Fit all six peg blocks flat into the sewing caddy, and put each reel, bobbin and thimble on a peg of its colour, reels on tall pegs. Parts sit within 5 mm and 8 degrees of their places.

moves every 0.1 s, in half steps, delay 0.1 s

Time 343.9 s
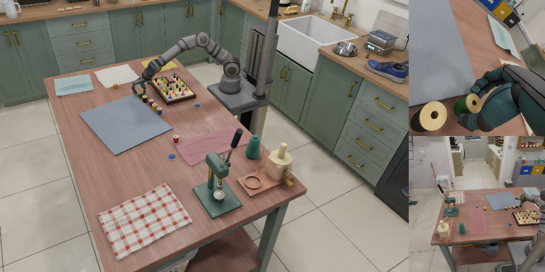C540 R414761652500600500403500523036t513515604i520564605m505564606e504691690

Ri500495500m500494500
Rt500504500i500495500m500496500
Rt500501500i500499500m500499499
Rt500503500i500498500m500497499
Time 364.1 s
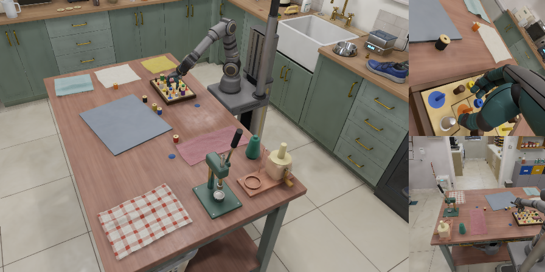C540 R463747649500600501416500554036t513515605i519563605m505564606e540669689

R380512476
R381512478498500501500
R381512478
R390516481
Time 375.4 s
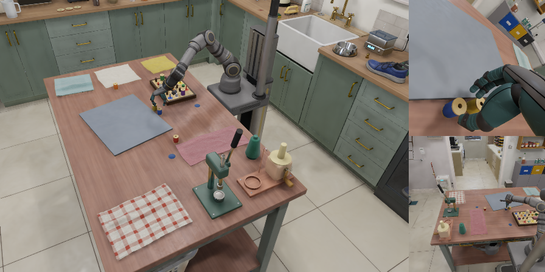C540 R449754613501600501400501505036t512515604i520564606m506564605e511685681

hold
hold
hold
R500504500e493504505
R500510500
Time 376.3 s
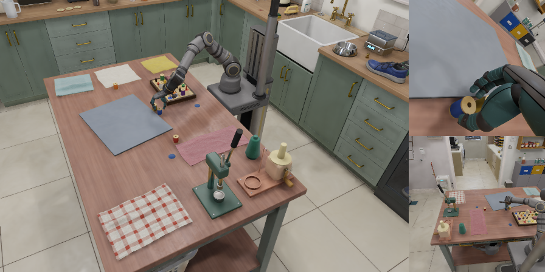C540 R449759612500600500400500505036t512515604i520564606m506564605e508687680

R498510501
hold
hold
hold
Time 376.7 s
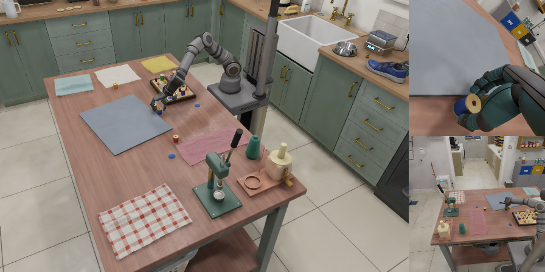C540 R448761612500600500400500505036t512515604i520564606m506564605e508688680

R500502500t500503500i500496500m500497500
R500504500t500505500i500494500m500495500
Rt500505500i500494500
Rt500505500i500495500m500495500
Rt500502500i500499500m500499500
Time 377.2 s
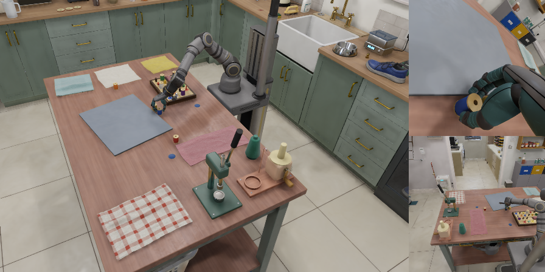C540 R448762612500600500400500505027t513519605i520558606m506559605e508688680

Rt500504499i499497499m500498499
Rt501508498i499495499m500496499
Rt501510497i499493498m500495498
Rt501509498
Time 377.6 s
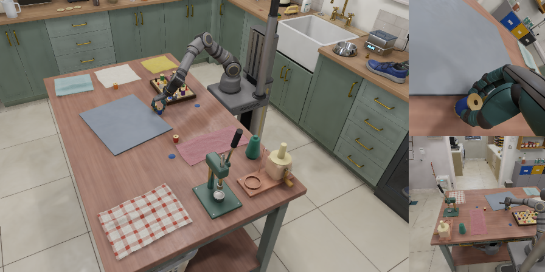C540 R448762612500600500400500505022t513522604i520556605m506557605e508688680

Rt501509498
hold
R499498503
R499488503m500496499
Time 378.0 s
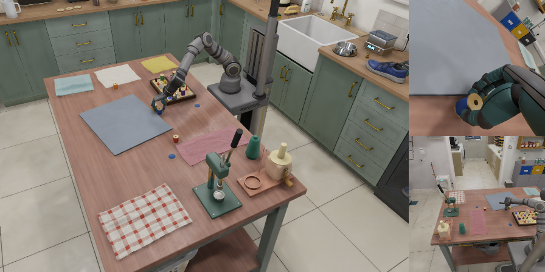C540 R448762612500600500400500505021t513522604i520555605m506556604e508688680

R502476504
R507458517498500501500
R515448535
R524444564
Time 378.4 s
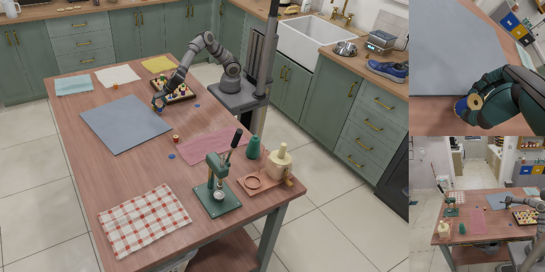C540 R449757614500600500400500505021t513522604i520555605m506556604e509686681

R534448583
R541452598e594440554
R541456600
R538466592
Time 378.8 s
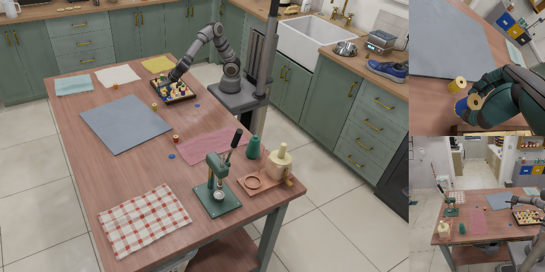C540 R455747629500600499400500505021t513522604i520555605m506556604e522676690

R532480578
R521500552
R510514528
R503514512
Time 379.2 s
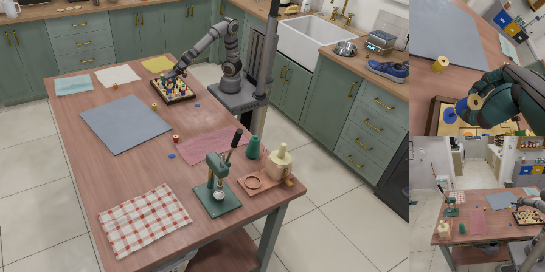C540 R461744642500600499400500505021t513522604i520555605m506556604e543669690

hold
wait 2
Rt500510498
hold
R497500499
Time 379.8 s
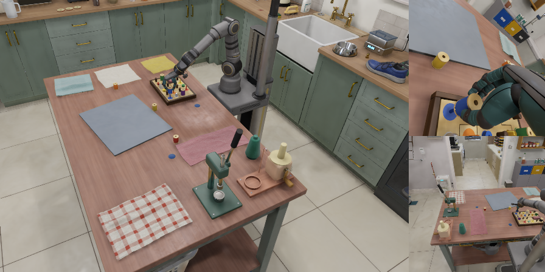C540 R461746643500600500400500505021t513522604i520555605m506556604e544669689

R496500500
hold
hold
hold
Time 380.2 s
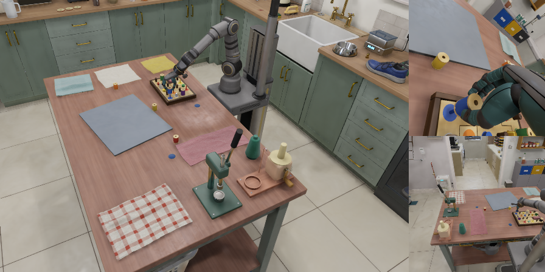C540 R461746643500600500400500505021t512522604i520555605m506556604e544669690

hold
R500504500
R499508498502500499500
R499510498
R497510499
R498510501
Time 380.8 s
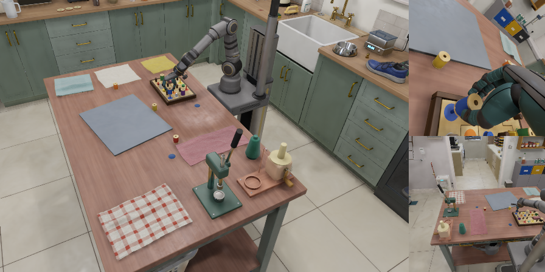C540 R461747642500600500400500505021t512522604i520555605m506556604e542669691

R498510501499500498500
R498510501
R500512500
R500512500
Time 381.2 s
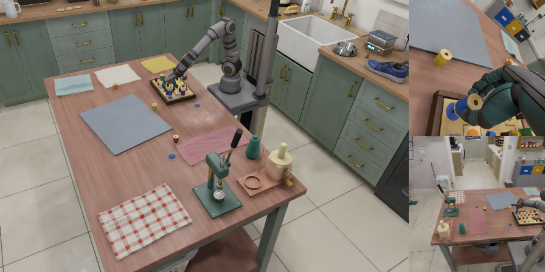C540 R461749642501600500400501505021t512522604i520555605m506556604e540669691

R498512501
R498512501
R498512501
R500512500
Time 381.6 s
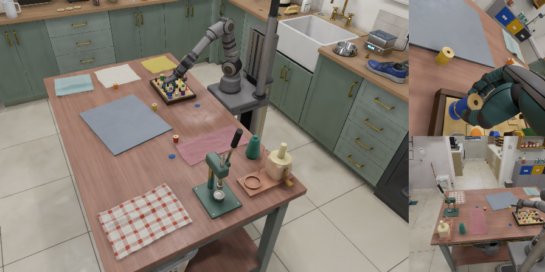C540 R461751642501600500400501505021t512522604i520555605m506556604e538670692

R498512501
R500512500
R498510501
hold
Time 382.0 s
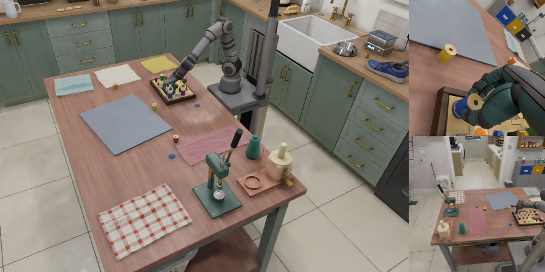C540 R461753642501600500400501505021t512522604i520555605m506556604e536670693

R498502501
hold
hold
R498498501t500505499i500498500m500498500
R498496501t501500500i500500501m500499500
